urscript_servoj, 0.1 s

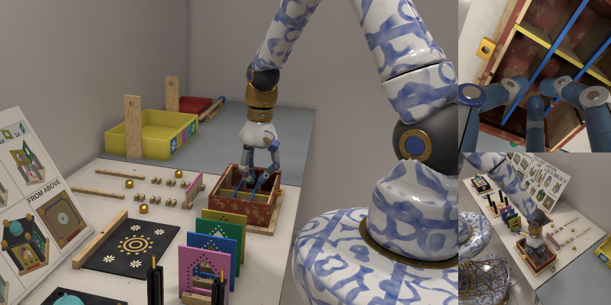R joints 22 30 -5 117 4 33 -48, 428 -177 858, 0 0 -100, 95 31 0, 12, tips 0 -15 146, 10 8 146, -11 8 145. Torso joints 528. Base. Camera 38 641 1273, 46 -81 -36, -86 -51 4
servoj([0.3851, 0.5281, -0.0788, 2.0346, 0.0782, 0.5836, -0.8340])
rq_move(233)
set_thumb([0.000, -0.015, 0.146])
set_index([0.010, 0.008, 0.146])
set_middle([-0.011, 0.008, 0.145])
set_torso([0.528])
set_base([0.000, 0.000, 0.0000])

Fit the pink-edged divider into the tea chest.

servoj([0.3214, 0.5440, -0.0812, 1.9107, 0.0708, 0.6930, -0.7573])
rq_move(221)
set_thumb([0.000, -0.018, 0.146])
set_index([0.014, 0.009, 0.146])
set_middle([-0.014, 0.009, 0.146])
